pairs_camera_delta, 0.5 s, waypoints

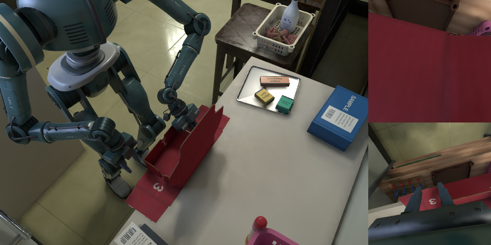R -186 151 1085, 30 63 72, 55 -73 41, 39. L 68 51 1186, 63 72 29, 57 -68 46, 2. Base. Camera 1734, -4 -58 -81

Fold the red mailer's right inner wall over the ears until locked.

R: position x=-48 y=+110 z=+5 rotation rx=-8.4 ry=+12.6 rz=-9.4 grip=+11 | L: position x=+1 y=+7 z=+12 rotation rx=+0.8 ry=-0.7 rz=+0.8 grip=-2 | base forward=+0 left=+0 turn_left=+0.0
